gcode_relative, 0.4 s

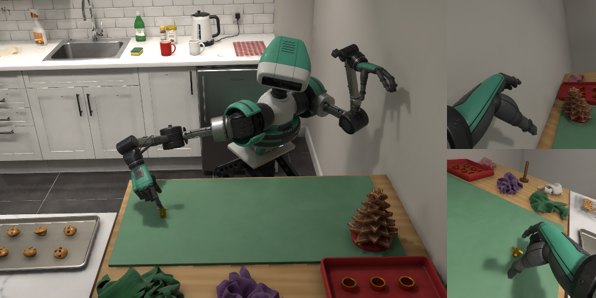R 162 -710 87, 23 35 -91, 84 -55 0, 57, tips 15 -3 125, 15 94 125, 6 44 74, -10 40 66, -21 39 59. L 546 4 391, 51 -38 -77, -84 -6 -53, 96, tips 15 12 123, 21 -106 124, 4 -106 125, -12 -107 122, -28 -104 102. Base. Camera 1427 -1484 1093, -66 57 -49, 66 75 -3

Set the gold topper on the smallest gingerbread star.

T1 G91 G1 X2.5 Y-1.2 Z-2.5 A0.0 B0.0 C0.0 S39.2
T1 M100 (thumb) -0.7 7.4 -0.1
T1 M100 (index) 0.0 -8.6 -0.2
